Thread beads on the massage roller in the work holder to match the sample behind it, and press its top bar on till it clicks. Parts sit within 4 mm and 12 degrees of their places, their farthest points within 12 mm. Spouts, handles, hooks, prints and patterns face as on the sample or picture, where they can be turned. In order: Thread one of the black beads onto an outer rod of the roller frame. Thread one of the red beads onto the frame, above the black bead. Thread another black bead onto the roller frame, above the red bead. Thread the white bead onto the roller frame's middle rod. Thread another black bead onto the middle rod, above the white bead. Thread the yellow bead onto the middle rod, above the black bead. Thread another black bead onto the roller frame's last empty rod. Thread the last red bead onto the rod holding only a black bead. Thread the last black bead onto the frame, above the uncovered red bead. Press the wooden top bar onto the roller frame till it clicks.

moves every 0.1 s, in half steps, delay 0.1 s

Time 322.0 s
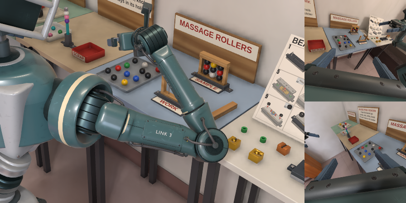C534 R490637541469542585594500534110e545670459 L406646573594531510514490402110e317692548

hold
B500500498
B499499491
B499497482
B498495473
B497494464
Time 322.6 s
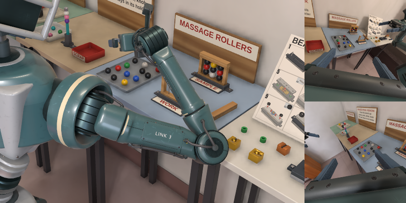C534 R491637539471542586595500532110e545670456 L408646572595531508512490401110e319692550

B496493456
B496493448
B496491441
B495490434
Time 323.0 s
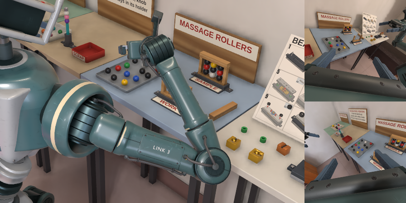C534 R502637524484542589598500518110e542670431 L425646569595531494498490401110e335692561

B494489429
B493489424
B493488420
B493488417
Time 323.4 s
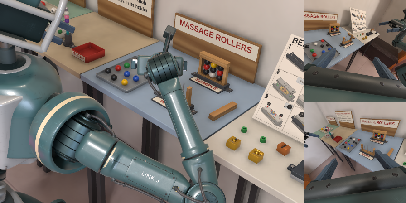C534 R513637500503542591600500497110e533670400 L447646560592531475477490403110e359692571

B493488415
B493488414
B493487414
B493487415
